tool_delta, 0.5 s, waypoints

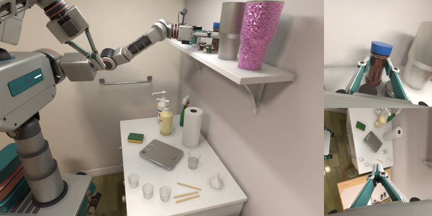R -209 172 632, 44 86 26, 80 -50 31, 0. L 258 96 908, 99 4 -12, -12 0 -99, 41. Camera 760, 1 47 88, 100 -2 0

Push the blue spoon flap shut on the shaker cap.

R500500500500500500501 L488501500500500500491
